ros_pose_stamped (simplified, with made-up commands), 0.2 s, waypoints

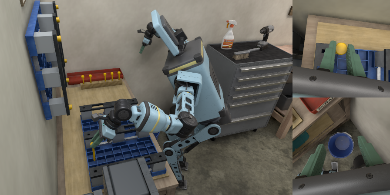R 455 -350 228, 37 3 -93, 9 -100 0, 61. L 428 757 246, 56 24 -79, 39 -92 -1, 20. Base. Camera 104 1420 974, 13 -82 -56, -98 -19 5
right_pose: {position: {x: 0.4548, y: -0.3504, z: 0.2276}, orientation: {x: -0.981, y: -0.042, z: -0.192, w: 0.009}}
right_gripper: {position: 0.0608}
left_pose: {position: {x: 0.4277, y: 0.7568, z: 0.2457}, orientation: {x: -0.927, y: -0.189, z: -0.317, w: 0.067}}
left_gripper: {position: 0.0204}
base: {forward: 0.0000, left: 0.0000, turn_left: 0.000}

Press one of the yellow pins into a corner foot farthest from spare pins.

right_pose: {position: {x: 0.4550, y: -0.3505, z: 0.2276}, orientation: {x: -0.981, y: -0.042, z: -0.191, w: 0.009}}
left_pose: {position: {x: 0.4156, y: 0.7893, z: 0.2377}, orientation: {x: -0.918, y: -0.229, z: -0.313, w: 0.081}}
left_gripper: {position: 0.0002}
base: {forward: 0.0000, left: 0.0001, turn_left: 0.000}
